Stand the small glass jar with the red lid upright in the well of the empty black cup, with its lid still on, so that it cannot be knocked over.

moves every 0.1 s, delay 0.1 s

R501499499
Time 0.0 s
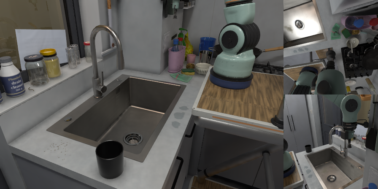C527 R548539564500600500540500592040e578445487

R498500497
R494501495501500500500
R485503491
R476505486502500501500
R467508483502500501500
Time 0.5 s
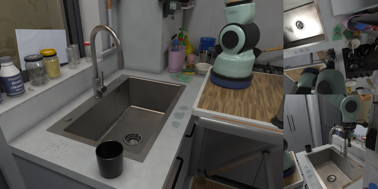C527 R543540561500600501540499592040e577445486

R458510481502500501500
R453512481502500501500
R452511482503500501500
R451511483
R450510485501500500500
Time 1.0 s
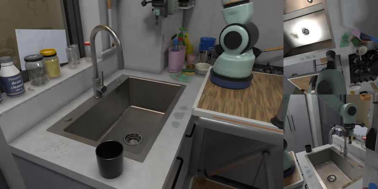C527 R518547552499600505540496592040e569447485

R450510486501500500500
R450510487502500501500
R450509488
R449508489
R449506490
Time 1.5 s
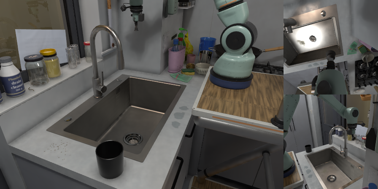C527 R490553545499600507540494592040e553453488

R449505490501500500500
R449503491
R448501493
R448499495
R448498497499500501500
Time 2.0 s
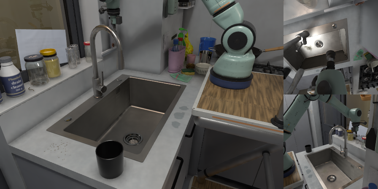C527 R460555541499600508540493591040e535465490

R449497501
R449496504498500501500
R454496507497500501500
R463498510497500501500
R474498510498500501500
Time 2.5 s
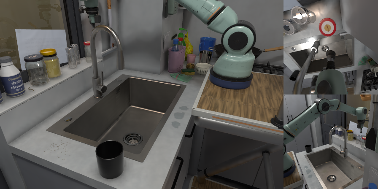C527 R433554543499600504540497592040e517487495

R484498508
R493498504499500501500
R498499501
hold
hold
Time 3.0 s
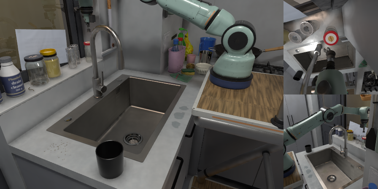C527 R427554546498600502540499592040e510502498

hold
hold
R501498499
R502497499
hold
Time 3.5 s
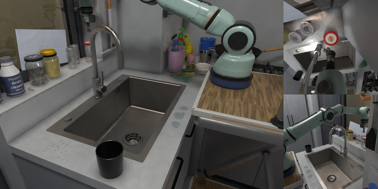C527 R427554546498600502540499592040e510502498

R502498499
hold
hold
R500502500500500500460
R498506501
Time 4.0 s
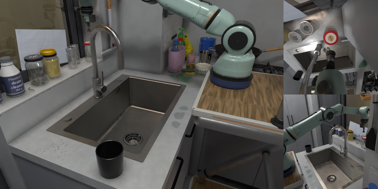C527 R427554545498600502540499592040e510501498

R496513503
R495520504
R495523504499500500500
R496523503
R498519502
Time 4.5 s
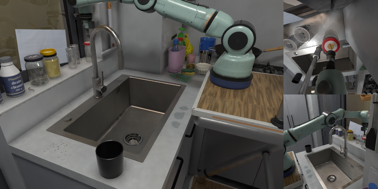C527 R424564548498600501540500592000e507511499

R499514501
R500508500
R500505499
hold
hold
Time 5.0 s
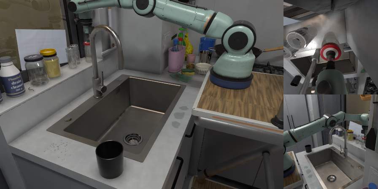C527 R423570548498600501540500592000e506516500

R501502499
hold
R501501499
R501496498500500499500
R502490496
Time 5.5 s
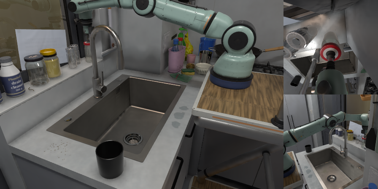C527 R424570548498600501540500592000e506516500

R504485490500502499500
R505483482500504499500
R505480472499506499500
R505477466499507498500
R502477458499507498500
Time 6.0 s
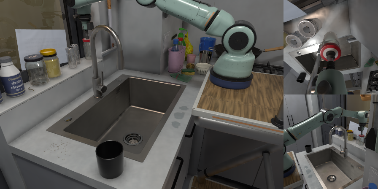C527 R425562539501600500546500589000e508505496

R498479453499507498500
R496481450499506499500
R495485449500505500500
R495488448500504500500
R496492448500503500500
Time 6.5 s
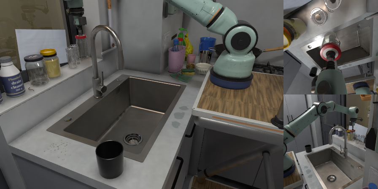C527 R423552512503600499556499583000e510492483

R499495448500502501500
R504497448
R508500448500500501500
R512502448500499501500
R515503449500498501500
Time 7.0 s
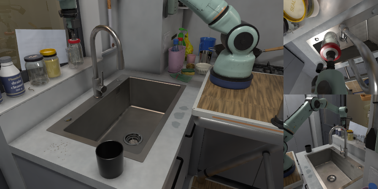C527 R425552483501600499558500581000e514482468

R518503450
R520504452500498500500
R521505452500498500500
R521506452500498501500
R522506452500497501500
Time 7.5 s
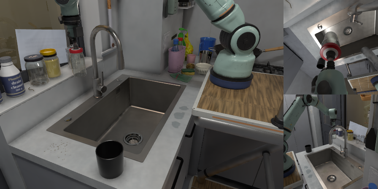C527 R435555456500600499555500583000e522472455

R524506453500497500500
R524506453501497500500
R524507454
R525507454500498500500e512493484
R525508454500497500500
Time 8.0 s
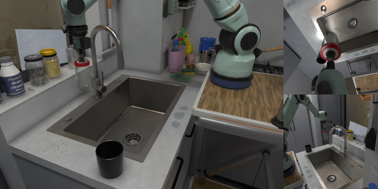C527 R448559430500600500551500586000e529466443

R525508455500497500500
R525509454500497500500
R525510455500497500500
R525510455500497500500
R525510455500497500500
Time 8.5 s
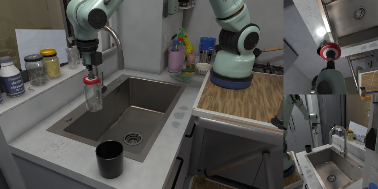C527 R461565405500600501546500589000e535464432

R525511456500496500500
R524512458
R520511464499498500500
R516509471499497500500
R511506481500498500500
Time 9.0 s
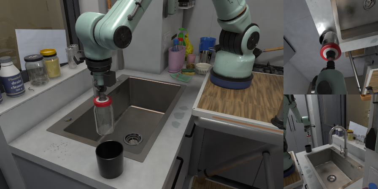C527 R473572382500600500541500591000e539466421

R507503488
R503501495
hold
hold
R501498500
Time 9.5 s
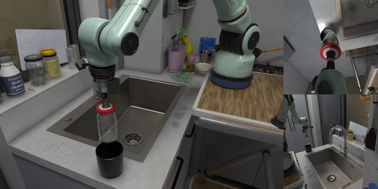C527 R476574378500600500540500592000e539467418

hold
R501500499
R501503497
R502509494
R502517491
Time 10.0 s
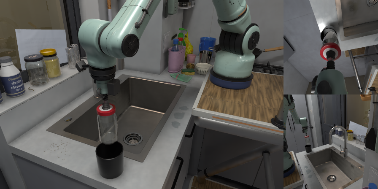C527 R476575377500600500540500592000e539468417

R502524492
R501529496
R501533499
R501534499
R501530500
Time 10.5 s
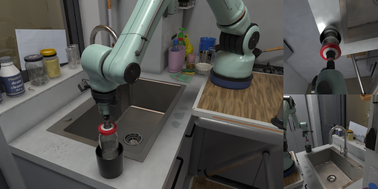C527 R476591374500600500540500592000e535475411

R501524500
R501518500
R501512500
R500507501
R500504500
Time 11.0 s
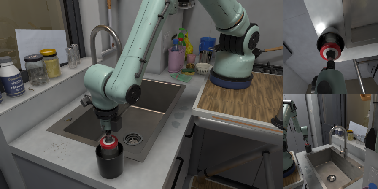C527 R476602374500600500540500592000e531482407

R501502500
hold
hold
R501501500
R501502500
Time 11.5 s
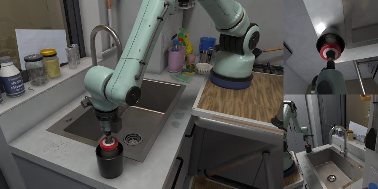C527 R476603374500600500540500592000e530483407

R501503500
R501505500
R501499500
hold
hold
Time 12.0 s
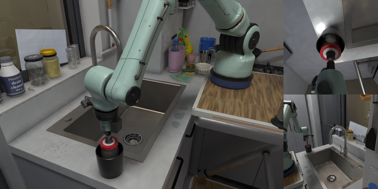C527 R476603374500600500540500592000e530483407

hold
hold
hold
R501499500500500500530
R501500500
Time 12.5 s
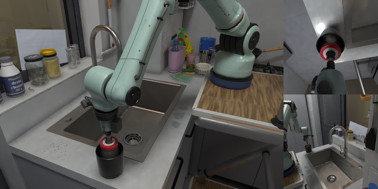C527 R476603374500600500540500592000e530483407

hold
hold
hold
hold
R501499500
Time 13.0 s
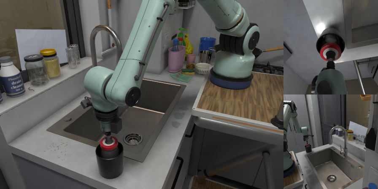C527 R476603374500600500540500592040e530483407

R501498500
R501496500
R501493500
R501487500
R502478501
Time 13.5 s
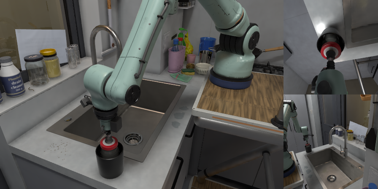C527 R476601374500600500540500592040e531483407

R503468502
R505461503
R506459504
R506463505
R505471504
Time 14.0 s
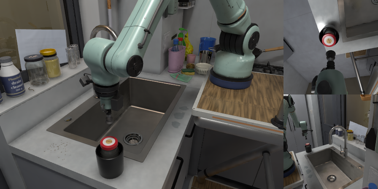C527 R478583376500600500540500592040e537472413

R504480502
R503488501
hold
hold
hold
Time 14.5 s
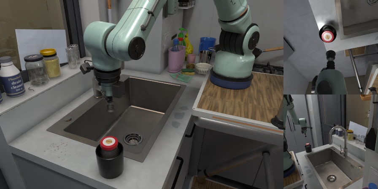C527 R479576376500600500540500592040e541467416

hold
hold
R502499501
hold
hold
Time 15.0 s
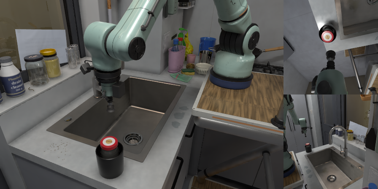C527 R479576377500600500540500592040e541467416

hold
hold
hold
hold
hold
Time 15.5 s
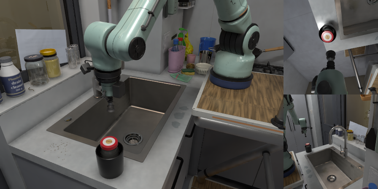C527 R479576377500600500540500592040e541467416

hold
hold
hold
hold
hold
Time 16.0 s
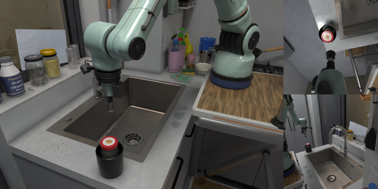C527 R479576377500600500540500592040e541467416

hold
hold
hold
hold
hold
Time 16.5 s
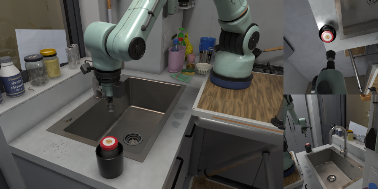C527 R479576377500600500540500592040e541467416

done
